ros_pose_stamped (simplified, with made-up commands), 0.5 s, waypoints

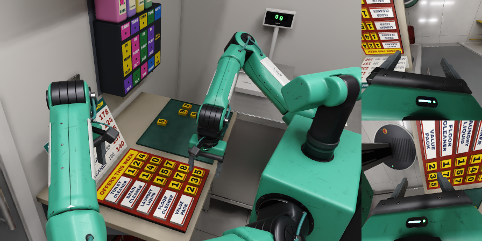R 350 21 1047, 0 0 -100, 98 21 0, 80. L 520 360 1211, 0 0 -100, 0 100 0, 110. Camera 65 701 1730, 41 -72 -56, -85 -52 5
right_pose: {position: {x: 0.3502, y: 0.0208, z: 1.0469}, orientation: {x: 0.629, y: 0.777, z: 0.001, w: 0.000}}
right_gripper: {position: 0.0797}
left_pose: {position: {x: 0.5201, y: 0.3601, z: 1.2106}, orientation: {x: 0.000, y: -1.000, z: 0.000, w: 0.001}}
left_gripper: {position: 0.1100}

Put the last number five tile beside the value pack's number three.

finished: true
